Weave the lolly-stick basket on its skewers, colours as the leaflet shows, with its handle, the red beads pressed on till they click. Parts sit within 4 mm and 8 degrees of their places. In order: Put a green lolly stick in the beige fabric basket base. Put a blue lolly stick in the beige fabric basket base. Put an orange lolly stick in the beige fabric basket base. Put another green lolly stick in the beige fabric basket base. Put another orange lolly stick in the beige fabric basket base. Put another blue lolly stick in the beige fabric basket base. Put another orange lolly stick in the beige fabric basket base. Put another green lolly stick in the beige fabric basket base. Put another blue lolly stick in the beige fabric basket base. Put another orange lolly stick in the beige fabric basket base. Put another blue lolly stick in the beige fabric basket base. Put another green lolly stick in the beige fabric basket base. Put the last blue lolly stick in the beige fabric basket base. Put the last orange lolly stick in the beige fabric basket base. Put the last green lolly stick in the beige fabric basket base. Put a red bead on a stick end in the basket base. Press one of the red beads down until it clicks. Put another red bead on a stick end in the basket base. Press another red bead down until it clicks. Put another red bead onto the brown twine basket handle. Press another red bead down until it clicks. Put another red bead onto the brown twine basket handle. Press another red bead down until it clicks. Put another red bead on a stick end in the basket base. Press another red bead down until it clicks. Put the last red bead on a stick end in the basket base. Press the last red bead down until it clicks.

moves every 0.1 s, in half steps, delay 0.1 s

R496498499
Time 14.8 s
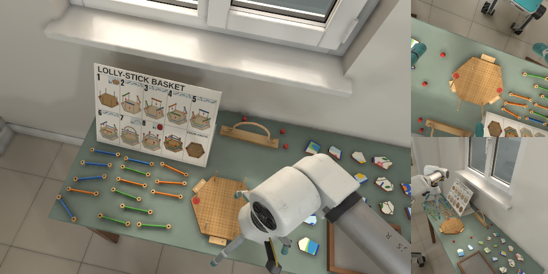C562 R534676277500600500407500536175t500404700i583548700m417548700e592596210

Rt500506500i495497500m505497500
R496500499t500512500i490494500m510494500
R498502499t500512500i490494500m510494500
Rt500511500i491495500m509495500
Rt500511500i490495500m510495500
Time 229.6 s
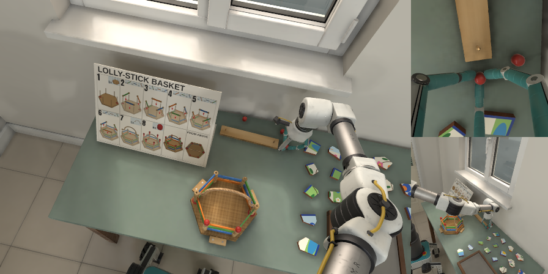C562 R592742371505599511577489562012t500488699i512507699m490506699e585638279

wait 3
R497496497
hold
hold
R499496497
hold
hold
R499480497
R497462497502502501500
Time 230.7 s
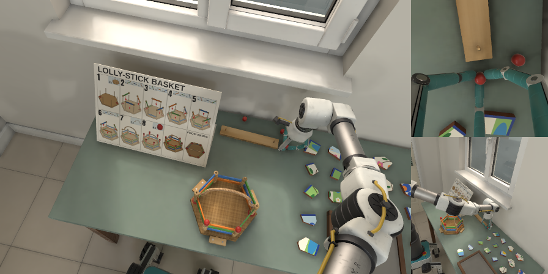C562 R592742371505599511577489562012t500488699i512507699m490506699e585638278

R494434494502504501500
R487414487500506500500
R474394483500512500500
R462382476499520502500
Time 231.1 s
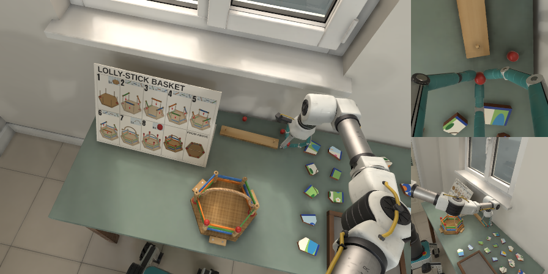C562 R591732370505599512579489560012t500488699i512507699m490506699e591632275

R444378472499526502500
R429384467499530502500
R410398465498530499500
R396414465498530499500t500510497i484491494m514493494
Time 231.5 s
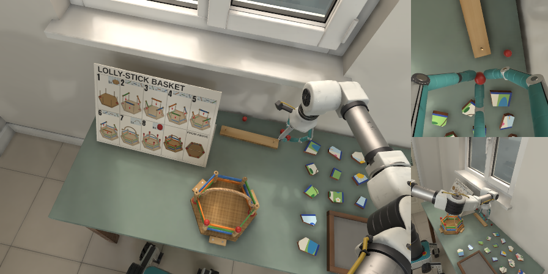C562 R583713366506599512587489549012t500488699i512507699m490506699e597624271

R384432463498530499500
R374450461497532501500
R367466461497532501500
R366478461497532501500
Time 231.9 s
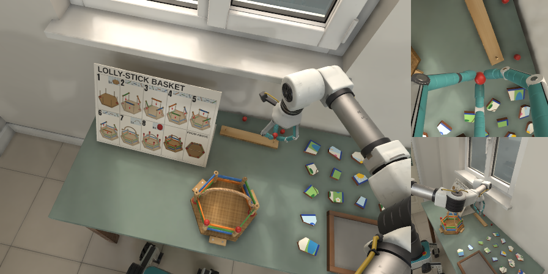C562 R564703360508599510594489533012t500488699i512507699m490506699e596620273

R367488450500532500500
R373494440500532500500
R380498425500530500500
R387498415500530500500
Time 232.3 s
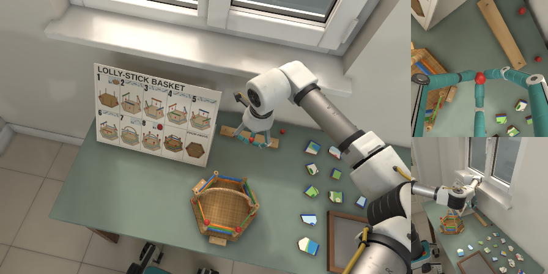C562 R544701352510599508598489516012t500488699i512507699m490506699e592622277

R392498408500530500500
R396498403497532501500
R399498400497532501500
R401500399497532501500
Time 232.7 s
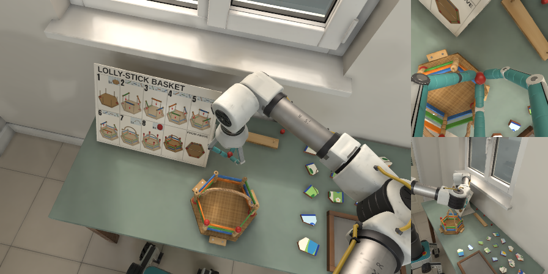C562 R526701337511599507599489499012t500488699i512507699m490506699e589625280

R403502399500528500500
R408510403500526500500
R421526420498518499500
R442542440498512499500
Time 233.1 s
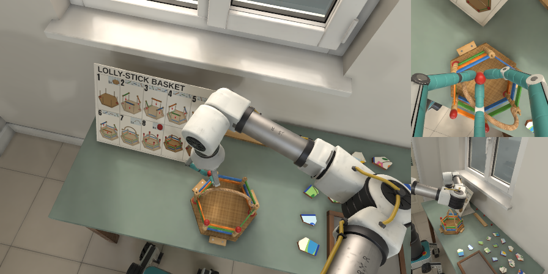C562 R511702321511599505598490484012t500488699i512507699m490506699e584630283

R465546465
R483540482
R492524493
R497512497
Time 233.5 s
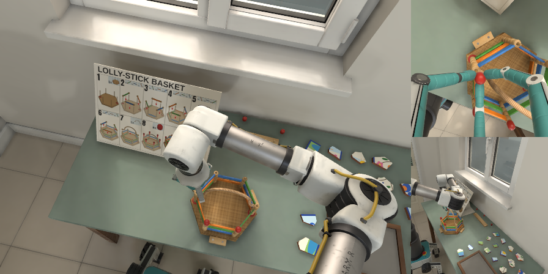C562 R506709315512599504597489480012t500488699i512507699m490506699e581634284

hold
hold
hold
hold
hold
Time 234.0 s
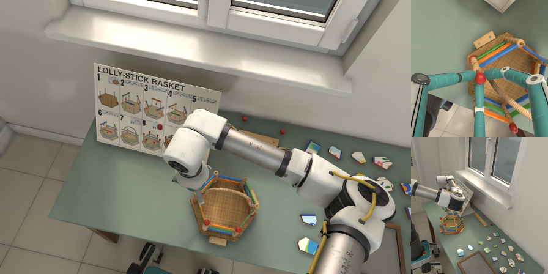C562 R506710315512599504597489480012t500488699i512507699m490506699e581635284

R497500501
hold
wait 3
R496502499
R494504498
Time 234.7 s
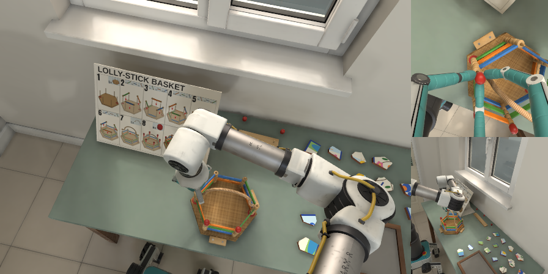C562 R506711316512599504597489480012t500488699i512507699m490506699e581635284

R494508498
R494508498
R496510499
R498510499
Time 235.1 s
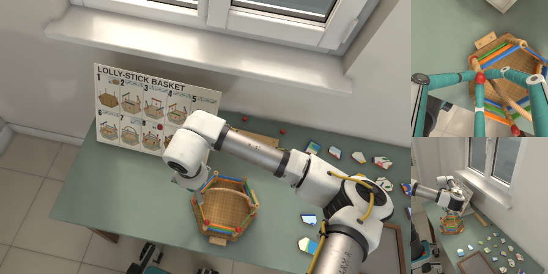C562 R505712315512599504597489480012t500488699i512507699m490506699e580636284

R498510499
R498510499t501510497i483491493
hold
hold
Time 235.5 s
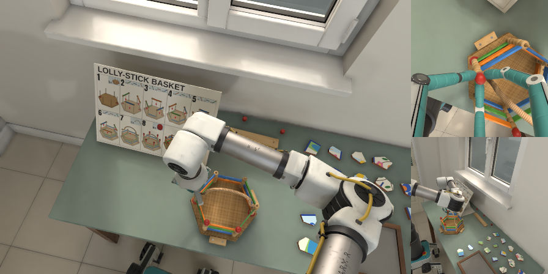C562 R506714315512599504597489480012t500488699i512507699m490506699e580636283

hold
hold
R496500499t500505499i492495497m507496498
Rt500499500i500500501m500500501
Ri501500500m499500500
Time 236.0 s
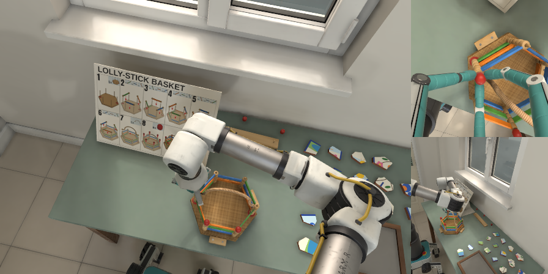C562 R505714315512599504597489480014t500487699i512508700m489507700e580637283

R496496499t500498499i501501499m499501499
Rt500498500i501501499m499501499
R498494499499500502500t500497500i502501500m498501500
R502488501495500513500t500497500i503501500m497501500
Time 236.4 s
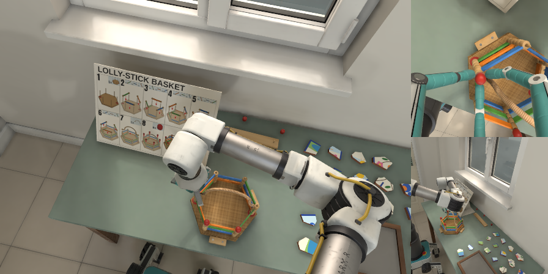C562 R505714315512599504597489480019t500485699i514509699m487508699e580637283

R506484502492500525500t500497500m496502500
R508484503494500523500t500497501
hold
R500494500
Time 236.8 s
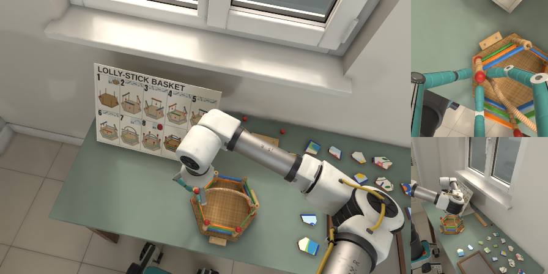C562 R506712316501600501598500480026t500481699i516510699m483510699e586636278

hold
hold
hold
R498496499t500505500i497498500m504498500
R499492497
